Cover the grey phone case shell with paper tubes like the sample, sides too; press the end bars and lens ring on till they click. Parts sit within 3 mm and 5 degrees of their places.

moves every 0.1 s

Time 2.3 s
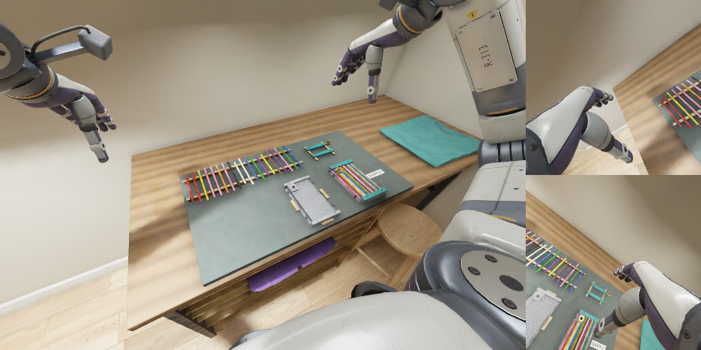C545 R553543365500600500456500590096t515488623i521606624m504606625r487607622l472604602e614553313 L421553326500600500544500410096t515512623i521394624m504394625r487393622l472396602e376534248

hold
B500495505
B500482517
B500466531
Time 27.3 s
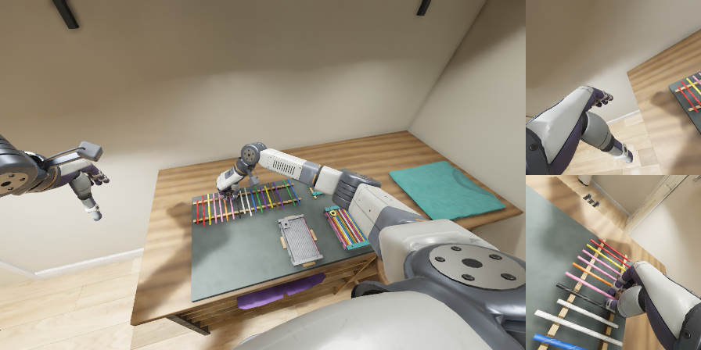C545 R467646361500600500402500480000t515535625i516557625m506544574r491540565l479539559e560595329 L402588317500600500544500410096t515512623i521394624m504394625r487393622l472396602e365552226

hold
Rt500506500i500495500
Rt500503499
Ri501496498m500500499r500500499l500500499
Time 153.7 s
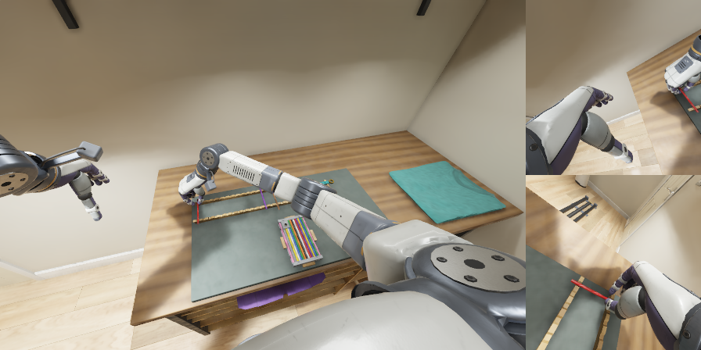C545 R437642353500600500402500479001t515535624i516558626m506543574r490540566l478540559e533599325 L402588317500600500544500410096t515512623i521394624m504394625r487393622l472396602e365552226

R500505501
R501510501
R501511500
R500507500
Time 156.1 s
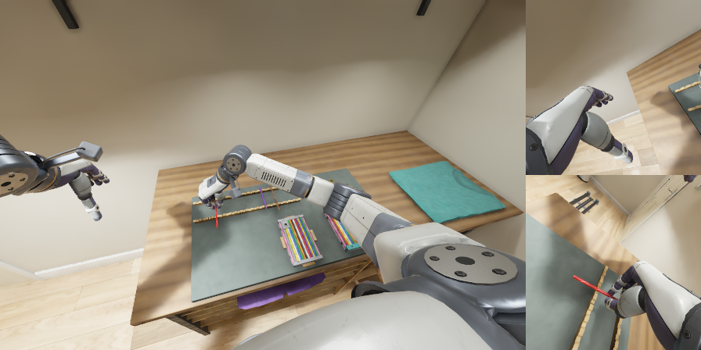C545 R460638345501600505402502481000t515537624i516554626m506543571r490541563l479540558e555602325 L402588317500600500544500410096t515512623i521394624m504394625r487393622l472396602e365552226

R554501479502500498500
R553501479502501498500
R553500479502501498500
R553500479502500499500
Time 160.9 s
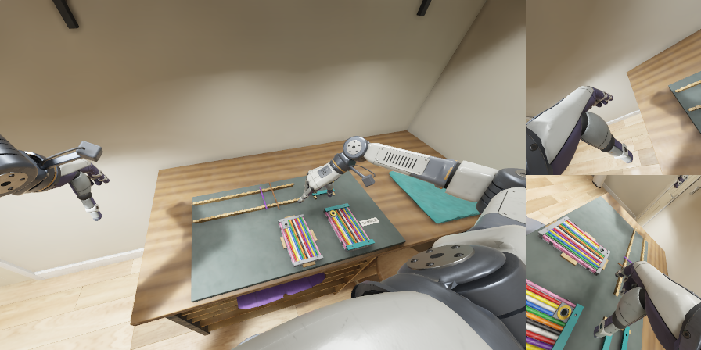C545 R548636358499600504403500475071t515488623i515605624m506543574r490540566l479540559e619569303 L402588317500600500544500410096t515512623i521394624m504394625r487393622l472396602e365552226

R531504539496498501500
R529507536496499501500
R519512523
R509515510
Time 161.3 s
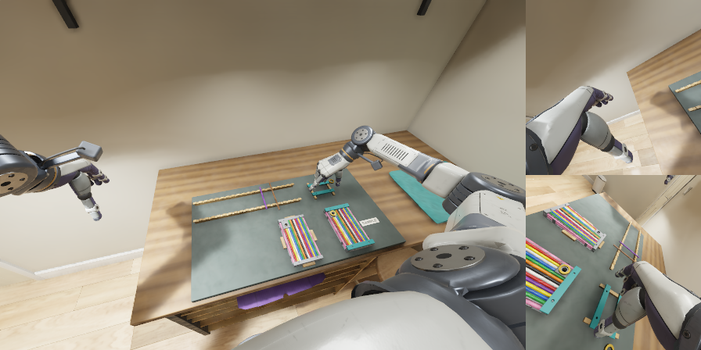C545 R559639371497600499404496474071t515488623i515605624m506543574r490540566l479540559e612578308 L402588317500600500544500410096t515512623i521394624m504394625r487393622l472396602e365552226

R502511502
hold
hold
hold
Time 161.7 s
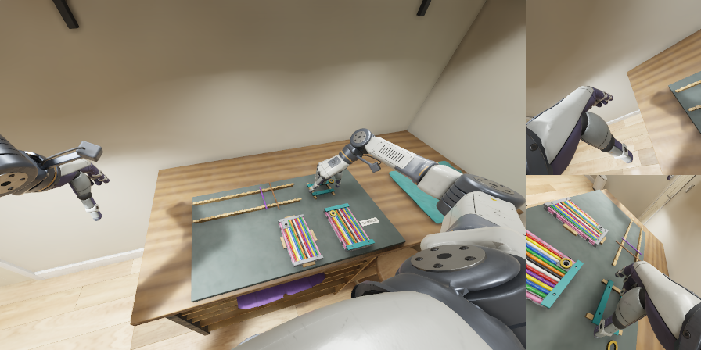C545 R560642372497600499404497474071t515488623i515605624m506543574r490540566l479540559e611579309 L402588317500600500544500410096t515512623i521394624m504394625r487393622l472396602e366552226

hold
hold
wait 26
R500507500
R500514499
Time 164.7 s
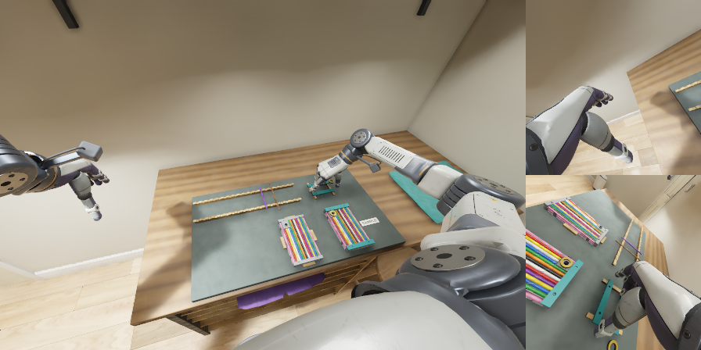C545 R560643372498600499404497474071t515488623i515605624m506543574r490540566l479540559e611580309 L402588317500600500544500410096t515512623i521394624m504394625r487393622l472396602e365552226

R500515499
R500511500
R500506500
hold
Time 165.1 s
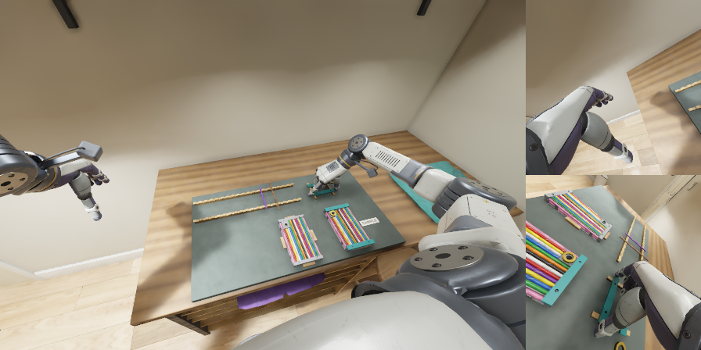C545 R559648372498600499404497474071t515488623i515605624m506543574r490540566l479540559e610582309 L402588317500600500544500410096t515512623i521394624m504394625r487393622l472396602e365552226

hold
R500500500t500510501i500495501
hold
Rt500509501i500495501
Rt500507502i500496501r500500499
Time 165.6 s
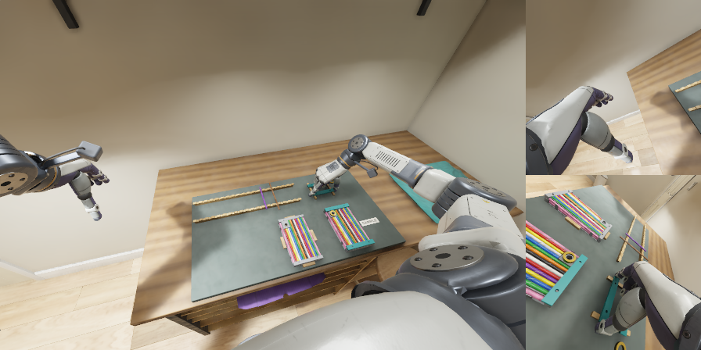C545 R560648372498600499404497474065t515493623i516602625m506543574r490540566l479540559e610582309 L402588317500600500544500410096t515512623i521394624m504394625r487393622l472396602e365552226

R500501500t500512503i500489503m500500497r500500497l500500498
Rt500518503i500485503
Rm500500497r500500497l500500497
Rm500500497r500500497
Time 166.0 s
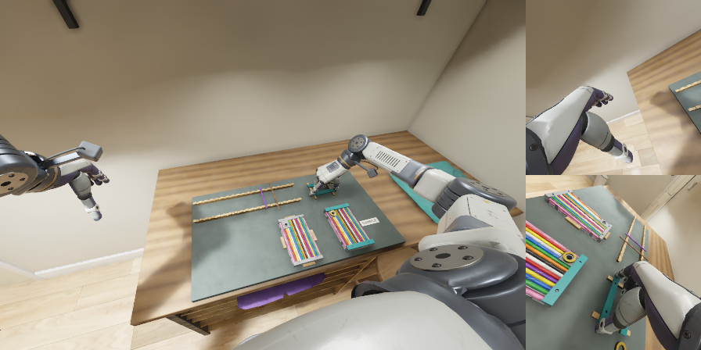C545 R560648372497600499404497474065t515492624i515601625m506543571r490540564l479540558e610582309 L402588317500600500544500410096t515512623i521394624m504394625r487393622l472396602e366552227

Rm500500497r500500497l501501498
Rm500500497r500500497l501501498
Ri500485503m501500497r500500497l501501498
R500499500
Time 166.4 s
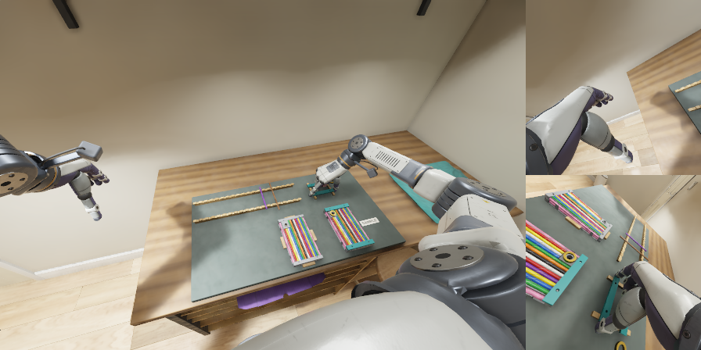C545 R560648372498600499404498474064t515493624i515601625m506544567r490540560l479541555e610582309 L402588317500600500544500410096t515512623i521394624m504394625r487393622l472396602e365552226

R500492500m500500497r500501497l500500498e503492500
R498483497
R493477483m500500497l500500498
R486478467
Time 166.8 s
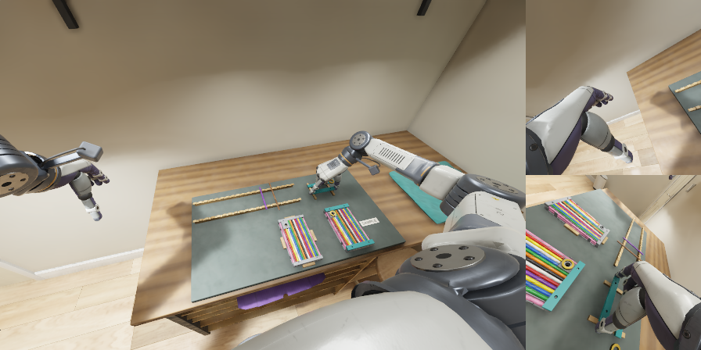C545 R559644371498600499404498474064t515494624i515601625m506544565r491541557l479541553e613577307 L402589317500600500544500410096t515512623i521394624m504394625r487393622l472396602e365552226

R482486456m500501498r499501499l500501499
R479495452
R478500450
R478500450m500501500r500502499l500500499
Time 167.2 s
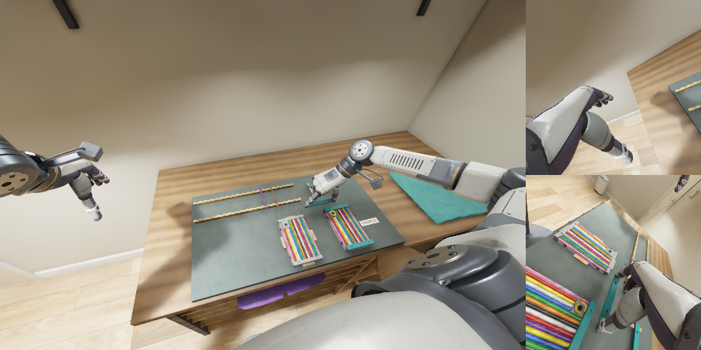C545 R550639349498600500404498474064t515494624i515601625m506545563r490542556l478542552e622564300 L402589317500600500544500410096t515512623i521394624m504394625r487393622l472396602e365552226

R478500450
R478500449
R479500450
R479500451
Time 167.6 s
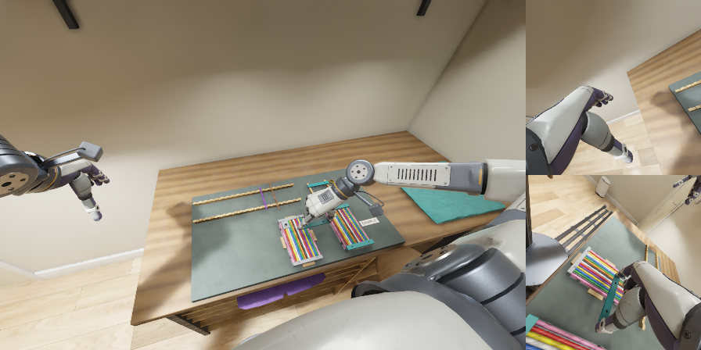C545 R541639328498600499404498474065t515494624i515601625m506545563r490543556l478541551e624553297 L402589317500600500544500410096t515512623i521394624m504394625r487393622l472396602e365552227

R479502451
R480505455
R486509467
R492512483
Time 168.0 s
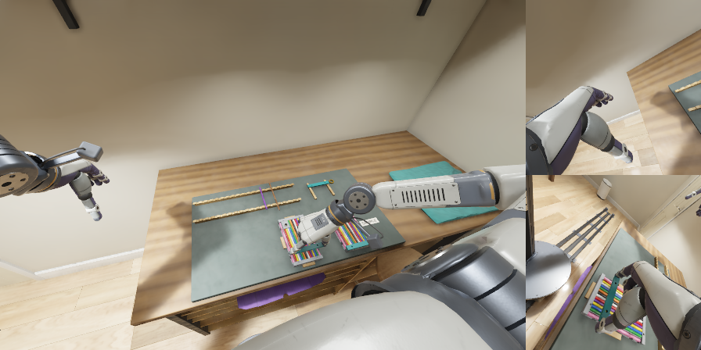C545 R534641310498600499404498474065t515494624i515601625m506545563r490543556l478541551e625552297 L402589317500600500544500410096t515512623i521394624m504394625r487393622l472396602e366552227

R497509493
hold
hold
hold
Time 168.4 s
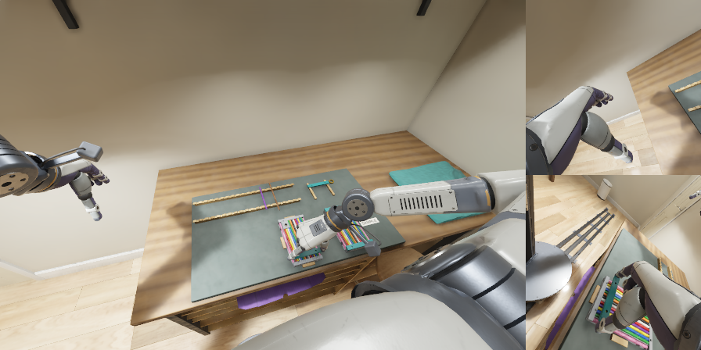C545 R533643307497600499404497474065t515494624i515601625m506545563r490543556l478541551e625554297 L402589317500600500544500410096t515512623i521394624m504394625r487393622l472396602e365552226

R501502497
R502504493501501499500
R502505492
R502504494
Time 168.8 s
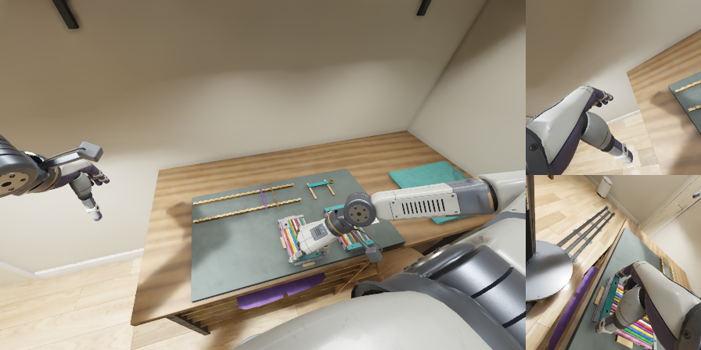C545 R534644305498600500403498475065t515494624i515601625m506545563r490543556l478541551e625554297 L402589317500600500544500410096t515512623i521394624m504394625r487393622l472396602e365552226

R501503497
R501502499
R500502499
R500502498
